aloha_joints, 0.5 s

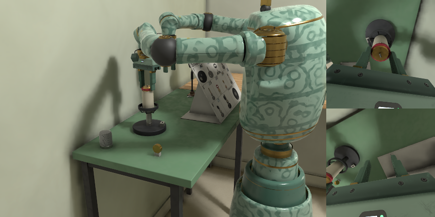R joints 106 34 -90 101 -120 113 50, 487 -140 220, 0 1 -100, -34 -94 -1, 53. L joints 98 21 -85 86 128 -117 -11, 526 78 192, 1 1 -100, 90 -43 0, 48. Torso joints 297. Base. Camera 124 1265 528, 26 -91 -33, -96 -26 -3
[1.719, 0.361, -1.483, 1.503, 2.230, -2.039, -0.188, 0.43, 1.855, 0.600, -1.572, 1.767, -2.099, 1.974, 0.872, 0.48, 0.297, 0.000, 0.000, 0.000]

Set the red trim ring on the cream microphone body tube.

[1.709, 0.362, -1.483, 1.503, 2.218, -2.032, -0.194, 0.59, 1.855, 0.600, -1.572, 1.766, -2.099, 1.974, 0.872, 0.48, 0.297, 0.000, 0.000, 0.000]
